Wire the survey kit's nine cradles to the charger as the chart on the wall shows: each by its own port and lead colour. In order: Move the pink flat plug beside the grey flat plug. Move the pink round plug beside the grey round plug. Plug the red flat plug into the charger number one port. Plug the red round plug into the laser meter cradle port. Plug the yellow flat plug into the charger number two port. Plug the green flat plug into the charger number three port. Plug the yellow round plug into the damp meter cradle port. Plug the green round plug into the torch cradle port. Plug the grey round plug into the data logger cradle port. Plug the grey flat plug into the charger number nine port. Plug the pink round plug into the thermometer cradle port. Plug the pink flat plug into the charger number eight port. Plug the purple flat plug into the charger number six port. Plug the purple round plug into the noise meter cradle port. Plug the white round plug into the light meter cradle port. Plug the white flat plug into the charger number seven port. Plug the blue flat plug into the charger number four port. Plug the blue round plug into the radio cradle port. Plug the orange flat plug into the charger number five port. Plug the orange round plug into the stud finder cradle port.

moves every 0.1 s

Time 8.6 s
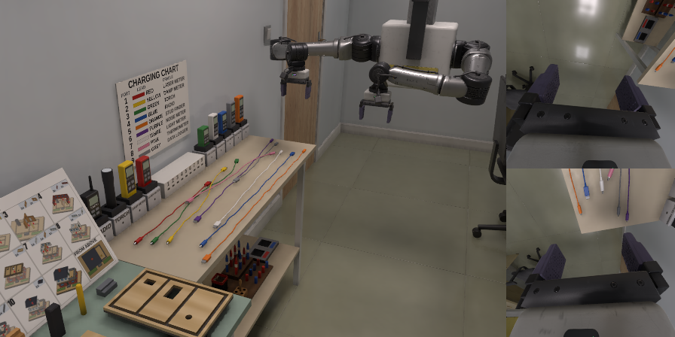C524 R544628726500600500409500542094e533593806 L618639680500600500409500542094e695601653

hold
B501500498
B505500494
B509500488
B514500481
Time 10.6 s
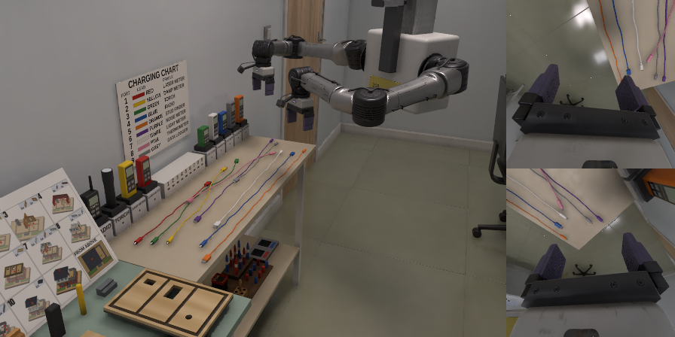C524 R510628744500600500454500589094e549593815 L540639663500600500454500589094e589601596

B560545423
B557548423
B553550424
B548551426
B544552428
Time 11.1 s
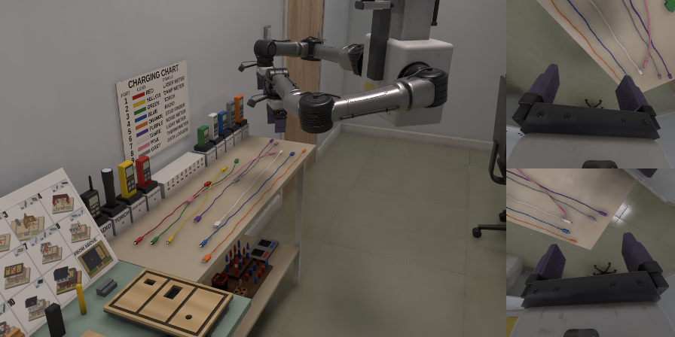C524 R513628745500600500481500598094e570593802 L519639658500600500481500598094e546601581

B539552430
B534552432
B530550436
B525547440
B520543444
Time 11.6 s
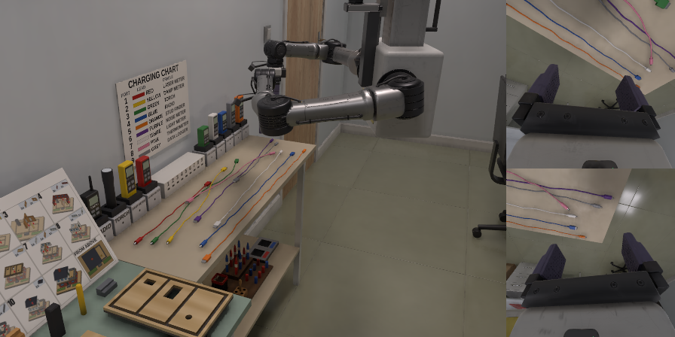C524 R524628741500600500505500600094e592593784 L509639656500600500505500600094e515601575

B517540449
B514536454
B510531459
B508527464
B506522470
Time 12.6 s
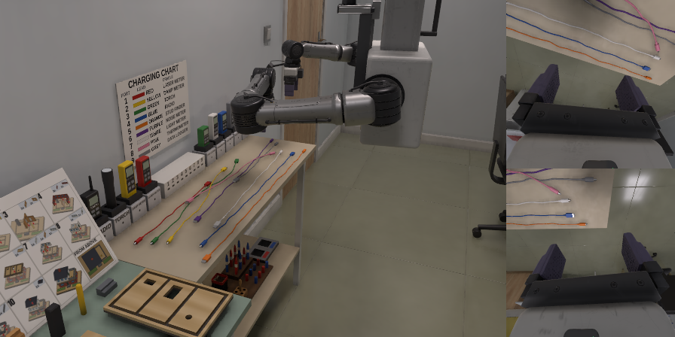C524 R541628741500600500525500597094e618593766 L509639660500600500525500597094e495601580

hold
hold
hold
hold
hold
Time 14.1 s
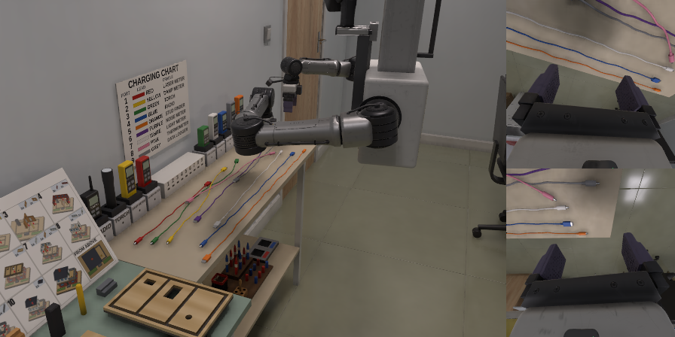C524 R540645740500600500525500597094e617609766 L508657660500600500525500597094e495617579

R500522500e500522500 L500521500e500522500
R500521500e500521500 L500521500e500522500
R500522500e500522500 L500522500e500522500
R500522500e500523500 L500522500e500522500
R500521500e500522500 L500521500e500521500
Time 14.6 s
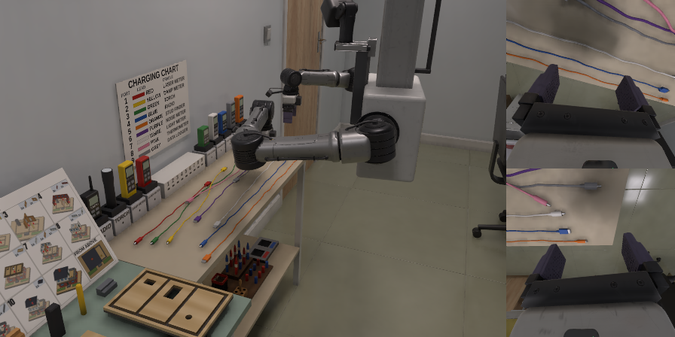C524 R540658740500600500525500597094e617621766 L508669660500600500525500597094e495629579

R500518500e500521500 L500518500e500519500
R500513500e499518500 L500513500e500516500
Re500510500 L500506500e500509501
Le500503501
R500500500
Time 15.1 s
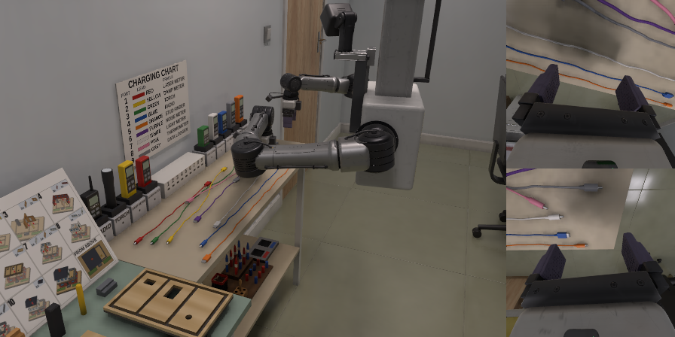C524 R540662740500600500525500597094e617628766 L508674660500600500525500597094e495636579

hold
hold
R498502498500505500460 L496501497500497500460
R496503496501511500460 L490501493500493500460
R492504492501518500460 L482500487500487500460
R489506488501525500460 L475501482500482500460
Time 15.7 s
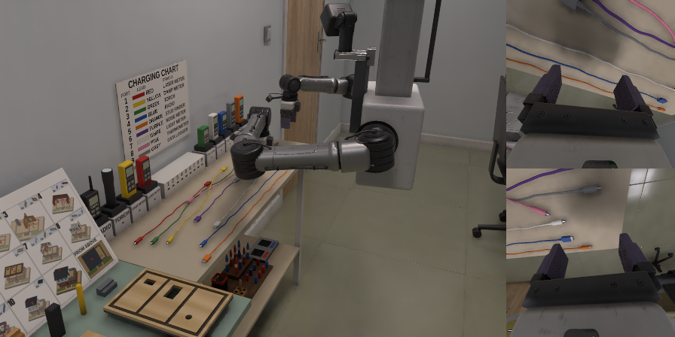C524 R539664738500600501539499592080e615629766 L504674657500600500515500599082e495636576

R487507486501530501460 L469501477500478500460
R486508486502532501460 L464501474500476500460
R486508485502533501467e480506498 L463501473500474500460
R486508485501533500500 L463501473500473500468
R486507486501533500500 L463501474500474500500e499498476
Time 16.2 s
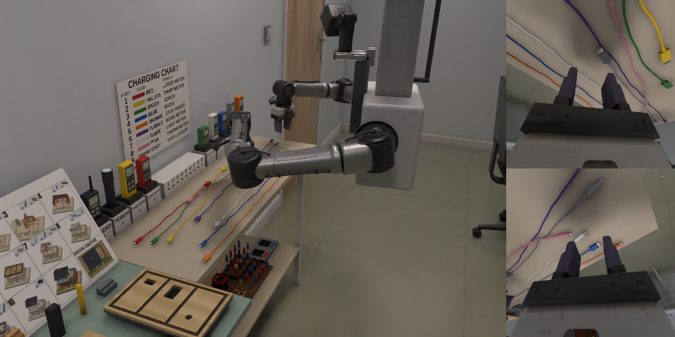C524 R532667731500600504580498560039e604633765 L488674645500600500475500597042e493637563

R487507486502533501500 L463501474500474500500e499496479
R487507485502533501500 L463501473500474500500
R487507485502533501500 L463501473500473500500
R486508485501533500500 L463501473500474501500
R486508485501533500500 L462501473499474501500
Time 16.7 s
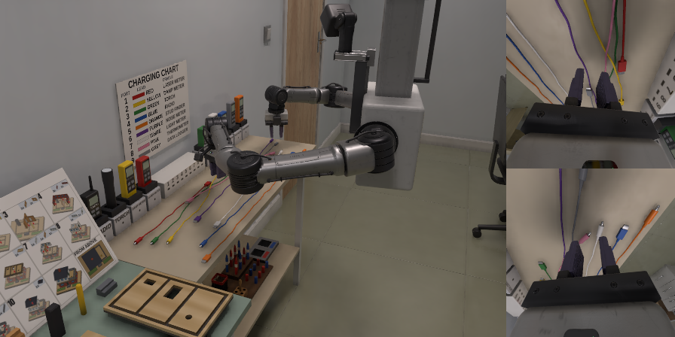C524 R524671723503600506600497496029e592638762 L466675629500600500428500570023e493636553

R486508486502533501500 L463501473499474500500
R487507486502533501500 L464501474500474500500
R488507486501531500500e481504492 L468501477500477501500
R489506487501528500500e484504493 L472501480500480501500
R491504491501521501500e488505494 L480500486500485500500
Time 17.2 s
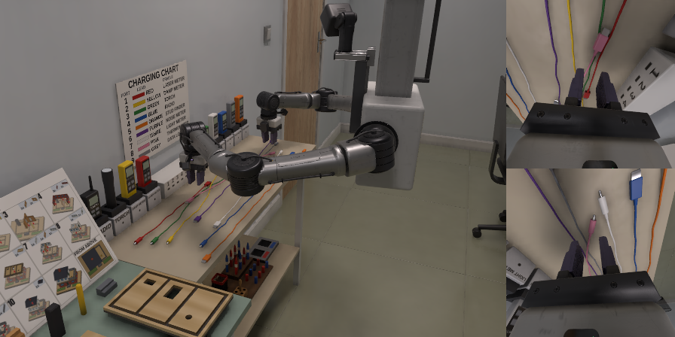C524 R518675716506600506584498446029e582642757 L449675618500600500406500535023e493636549

R495503494501514501500e492514493 L487500491500491500500
R498502497501507500500e496513495 L494500496500496500500
hold
hold
L500500501500500501500
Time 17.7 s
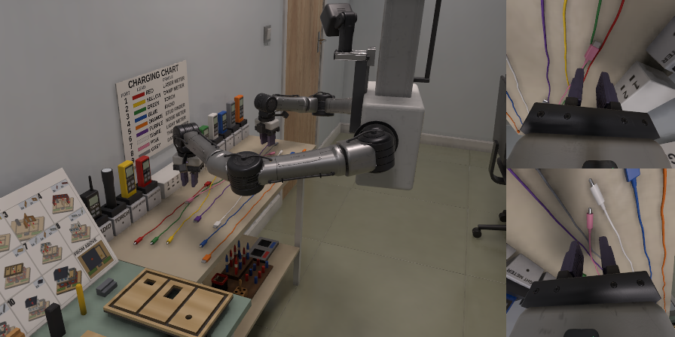C524 R516676714506600506573500431029e579646755 L444675614501600500403501523023e493635550

L500500500
hold
L500501499500501500500
R501504501499500501500 L500503499500505500500
R502508503498500502500 L500506498500509500500
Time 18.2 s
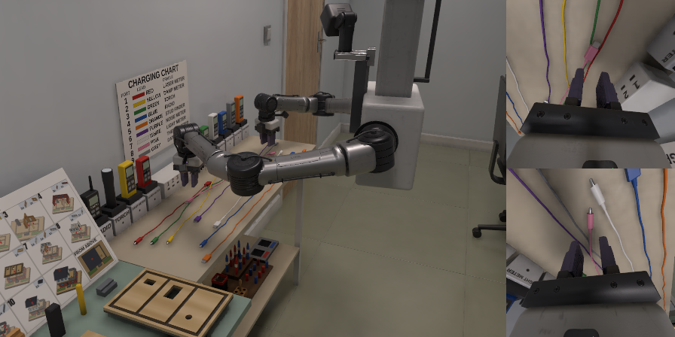C524 R516677714506600506573500432029e580646756 L444676614500600500403500526023e493636549

R505514504496499503500 L501511496500517500500
R506519504496499504500 L502516494500523500500
R504520503497499503500 L502519494500522500500e501505494
R502518502 L501520496500517500500
R500515501 L500518498500510500500
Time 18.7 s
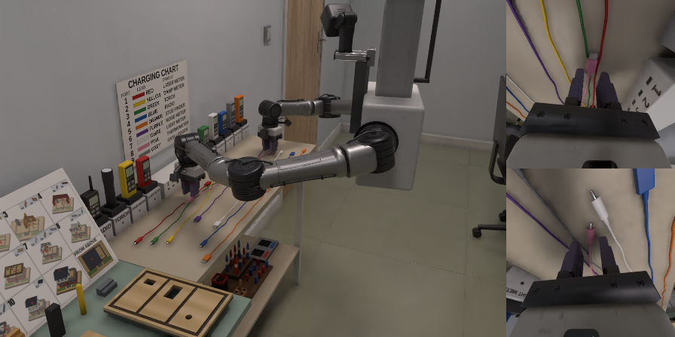C524 R518685716501600501574500433029e587649757 L445683612500600500416500555023e494639547

R499511500 L500517499
R500506500 L500510500
L500504500
hold
hold
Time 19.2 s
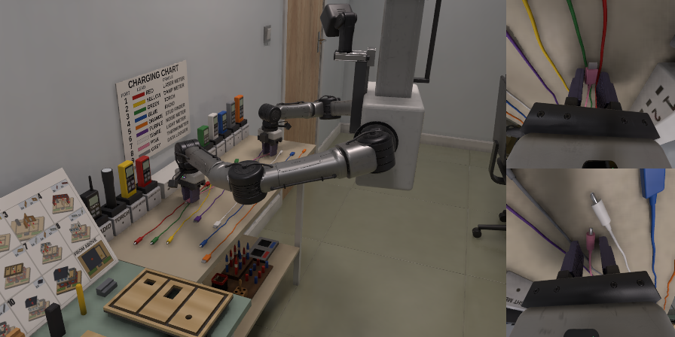C524 R518689716501600501574500433029e587650757 L444689611500600500419500559023e494641547

R500500500
R500500500500500500471 L500500500500500500476
hold
R500500500
hold
hold
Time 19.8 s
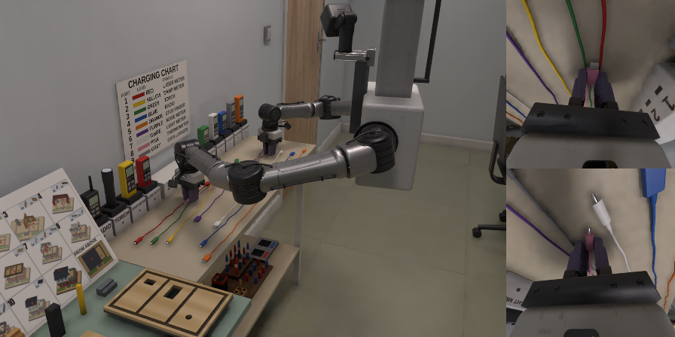C524 R518689716501600501574500433012e587650757 L444689611500600500419500559016e494641547

hold
hold
hold
R501492501500498500500 L502492501500499500500
R502483503500496500500 L504483502500498500500
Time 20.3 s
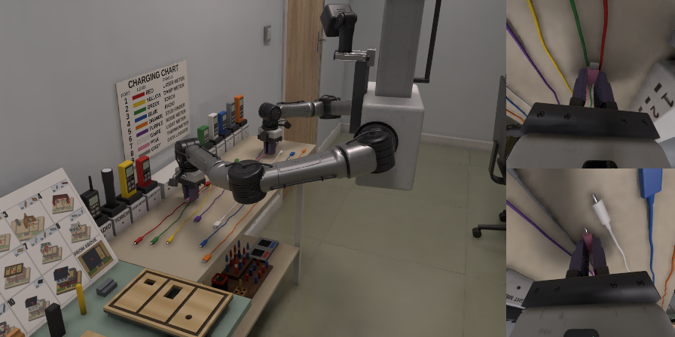C524 R518688716501600501575500433011e587650757 L445688611500600500419500559015e494641547

R504471508500494500500 L509471505500496500500
R508464514500491500500 L517465508500494499500
R515472524500490500500 L532472516500493500500
R521486533500490499500 L546486522500493500500e500496497
R525497539500490499500 L554497526500493499500e500502502
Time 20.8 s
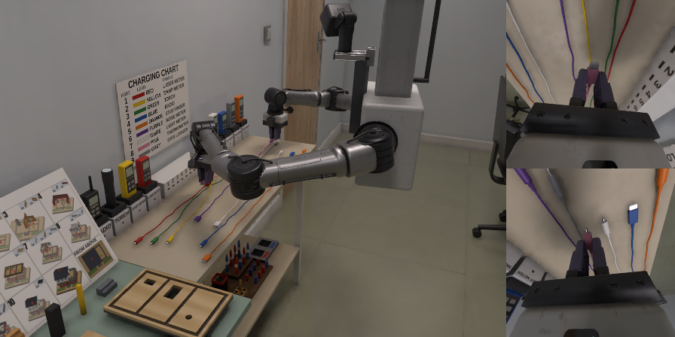C524 R524674726501600501584500446011e595642762 L458674618499600500413499550015e494636544

R525500539500491500500 L554502526500494499500e500506506
R524506538500491500500 L551507526500494499500e500509510
R521512535501492500500 L547513523500495499500
R515524524501495500500 L534525516500497499500
R508532512 L518534509
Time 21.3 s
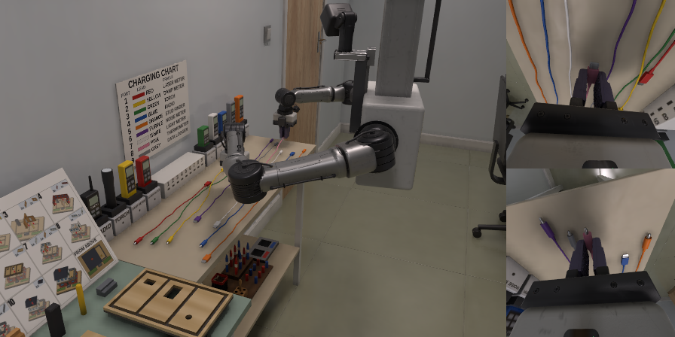C524 R536682745501600502591500459011e614635765 L484682630500600500409500541015e494641549

R503529504500500500500 L506530502
R500520500 L501519500
R499510500 L500509500
L500504500
hold
hold
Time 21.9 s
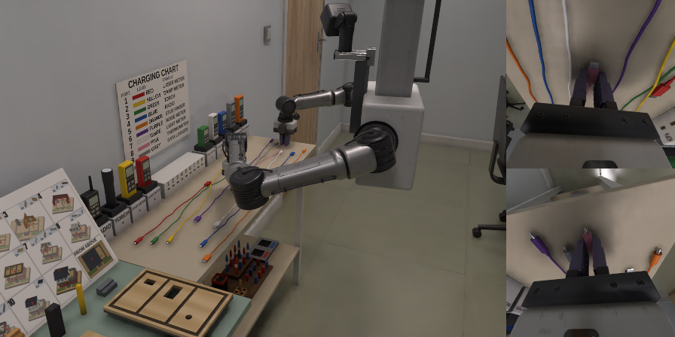C524 R536689745501600502591500459011e615637765 L484689630500600500409500541015e496647549

R500500499500500500511 L500501500500500500510
L500501500500500500509
hold
hold
hold
hold
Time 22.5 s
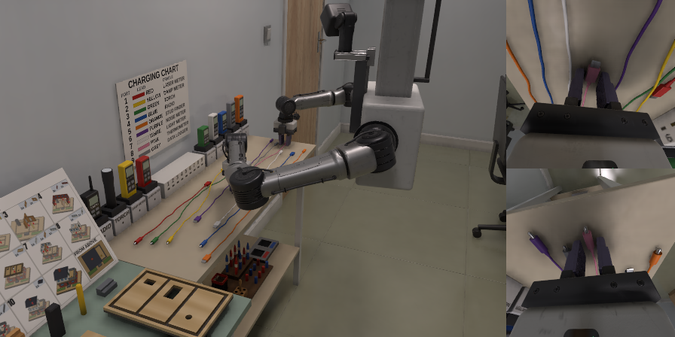C524 R536689745501600502591500459022e615637765 L484689630500600500409500541024e496647549

R500495500 L500496500
R499486500 L499490500
R495476494 L497480497
R486469483 L494471494
R476474469 L486472485
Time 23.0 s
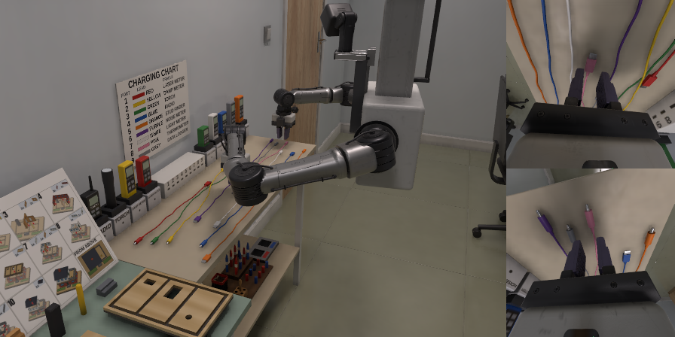C524 R533678740501600502591500459022e611637765 L483680628500600500409500541024e495643548

R467487457e453515492 L475482472499500500500e500484479
R462497450e444518487 L467492462498500500500
R461500447499499500500e442518482 L465497459498500501500
R462501448e444518478 L466499460
R462500450e445514474 L466499461499500501500
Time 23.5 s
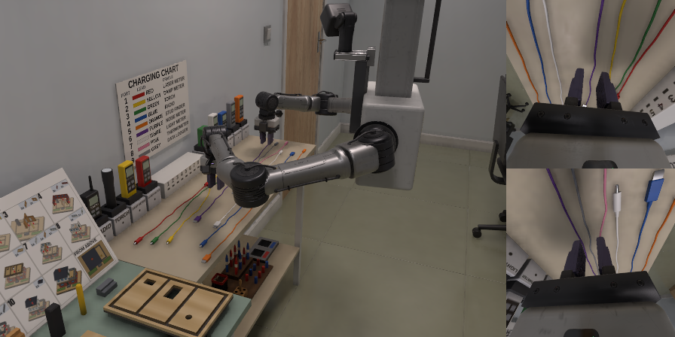C524 R514676716501600501591500459022e583646757 L467676611500600498409500541024e496637535

R461500450e445511470 L465500461
R461500449e447508466 L465500460499500501500
R461500448e450498466 L465499459
R462500449e453492465 L466499460498500501500
R462500450e455494461 L466500461
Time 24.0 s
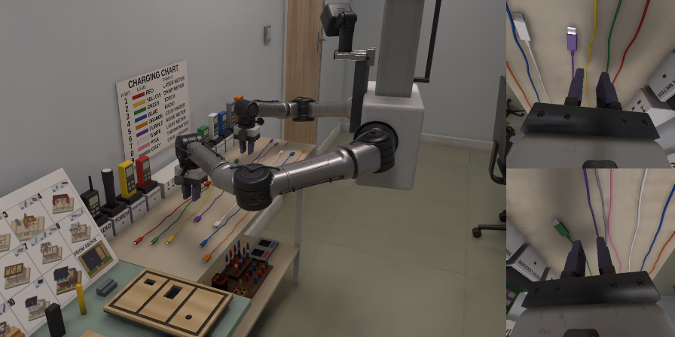C524 R491676687501600501591499459022e555647739 L446676587499600496409501541024e498635527

R462500449e458497456 L465500461
R462500448e461495453 L465499460499500501500
R461500448499499501500 L465499460498500501500
R461500449 L466500461
R461500450 L466500462499500501500
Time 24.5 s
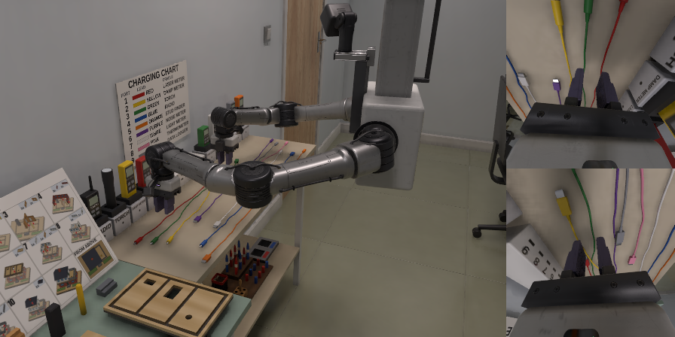C524 R472676662501600500592499460022e534644713 L429676568498600494409501541024e498633526

R462500451 L467500464
R464500453 L470499467498500501500
R470500461 L476499474
R479500473 L484500482499500501500
R488501486 L491501491
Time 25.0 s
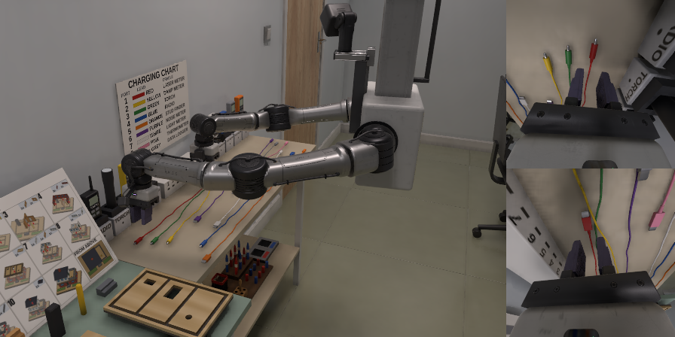C524 R455676639501600500592499460022e523639684 L415676551497600492409501541024e495630534

hold
R499500501
hold
hold
R497506495499501500500 L499506498
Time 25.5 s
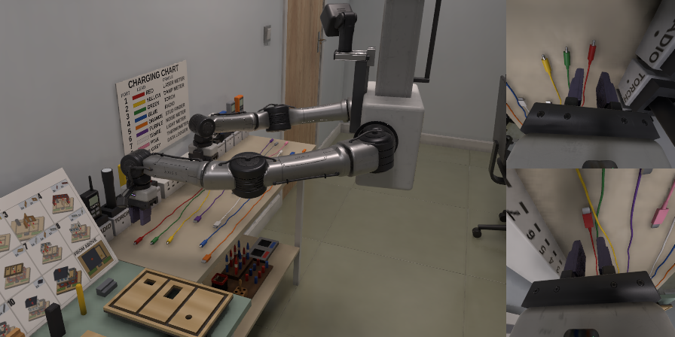C524 R454676639500600500592500460022e523638682 L414676551497600492409500541024e495630536

R495513491499502500500 L499514497
R494521487500502500500 L499523496500500501500
R493526486500502500500 L498528495
R495524491500502500500 L499525496
R498518497 L499517499
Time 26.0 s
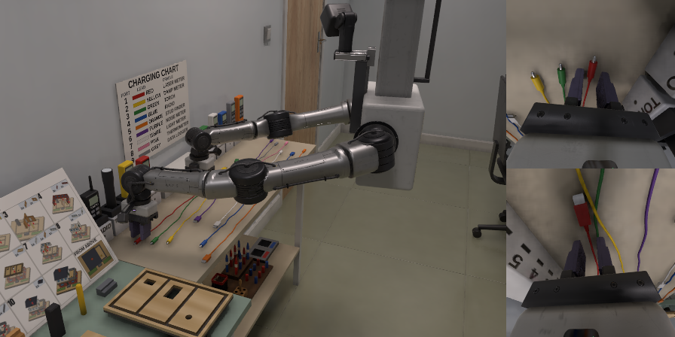C524 R451687633501600499590499457022e523641671 L414688549496600492409500541024e495636537

R500509501 L499508500
R500503502
R502500505 L500501499499499500500
R505500509e501502519 L500500499
R506500513e502501523 L500500501500500500500
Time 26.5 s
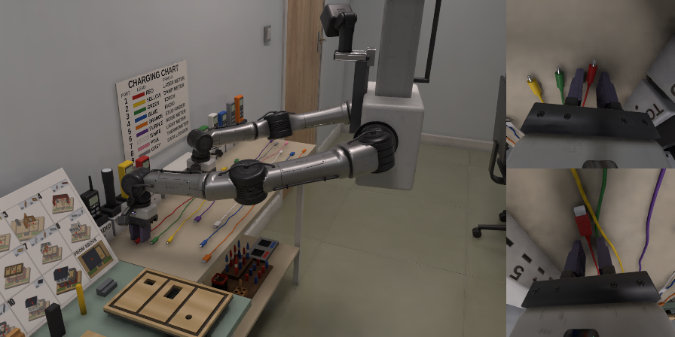C524 R452689635500600500590500457022e523643675 L413689549496600491409500541024e495637538

R506500514e502503520
R506500513
R506501511
R504500507
R501500503
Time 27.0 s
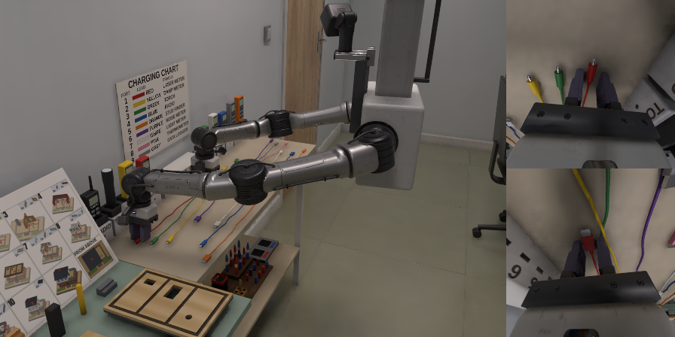C524 R455689641500600500590500457022e525645684 L413689549496600492409500541024e495637538

hold
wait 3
R500500500500500500478 L500500500500500500476
hold
hold
hold
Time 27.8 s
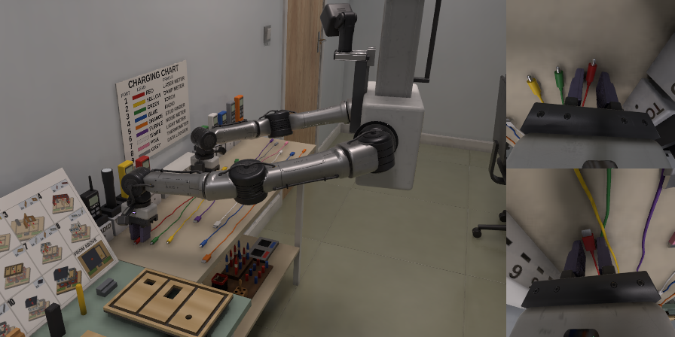C524 R455689641500600499590499457021e525645684 L413689549496600492409500541023e495637538

hold
hold
hold
hold
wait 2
R500492499 L501491502
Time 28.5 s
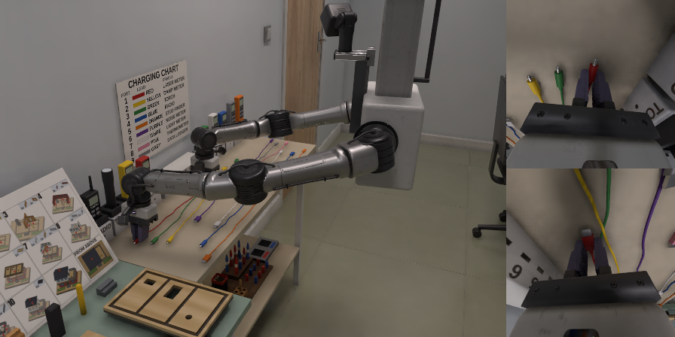C524 R455689641500600500590499457015e525645684 L413689549496600492409500541010e495637538

R499484497500499500500 L503481506500501500500e501489491
R498478493500495501500 L505474512500506500500e501486488
R498478491500490500500 L507474517500513500500
R499484493500481500500 L509483521500522500500
R499493495500473500500 L509491522500530500500
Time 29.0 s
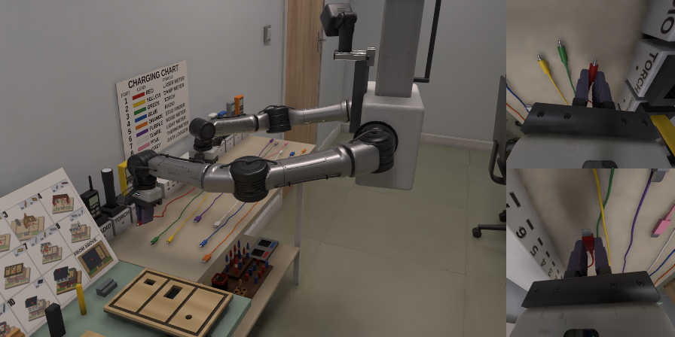C524 R454679638500600499597500477015e523639682 L417678558493600492422500562010e496632532

R500498496500470500500 L510497524500534499500
R499498496500469500500 L511498525501535499500
R499498496500469500500 L511499526501535499500e500498497
R499499495500469500500e499495496 L510499527500535500500
R499500495500469500500e499494496 L511499532500534500500
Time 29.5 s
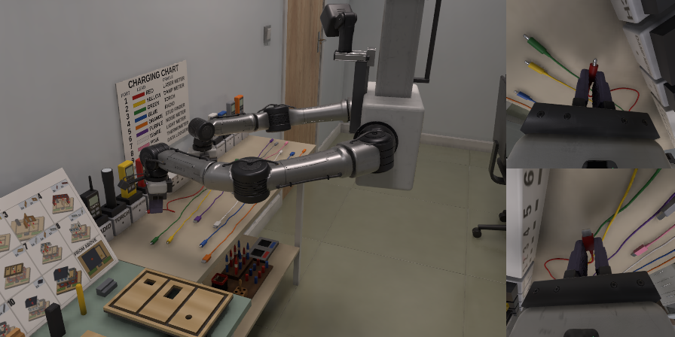C524 R454679635500600500594500534015e523637679 L423677571491600498476500597010e497631530

R499500495500469500500 L514501537500534500500
R499500495500469501500 L515504541500534500500
R499500495500470501500 L513504541500534499500
R499500495500472500500 L507506537500530499500
R499500496500475500500 L500508531501523500500
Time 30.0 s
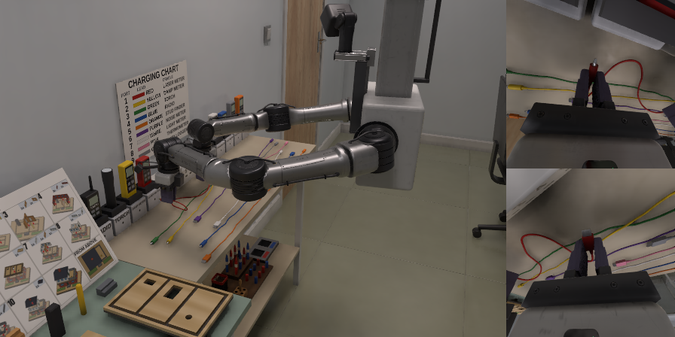C524 R453679633500600500563500578015e522636677 L429679592492600503534500594010e495633537

R499500497500481500500 L492511521501513500500
R500501498500487500500 L488511513
R500500498500493500500 L491508506
hold
hold
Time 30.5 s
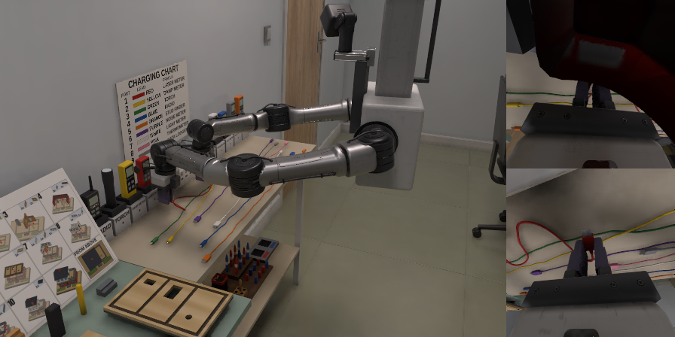C524 R453679632500600500549500587015e522636676 L425683597492600504541499591010e494635546

hold
hold
hold
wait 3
L497500502499501500500
L493500503
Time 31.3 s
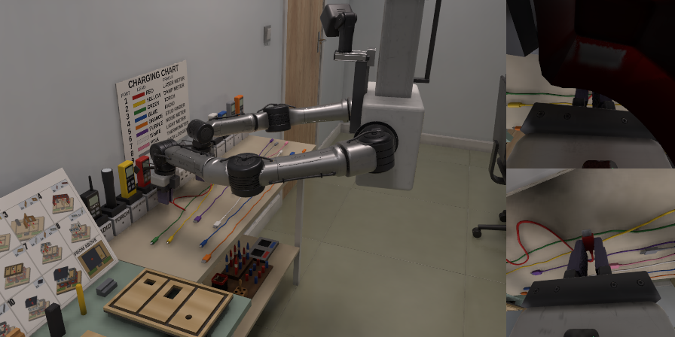C524 R453679632500600500549500587015e522636676 L425683597492600504541500591010e494635546

L492500504
L491499504500500501500
L491499505
R499500501 L489499506501500502500
L489499506
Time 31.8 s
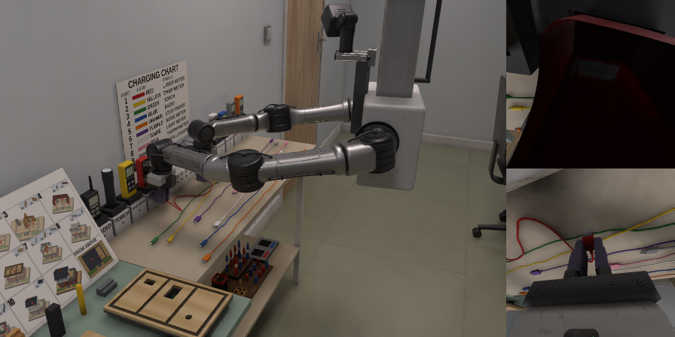C524 R454679631500600500549500587015e522636675 L421683598492600503541500591010e493634553

L490498506
hold
hold
hold
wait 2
L495499504
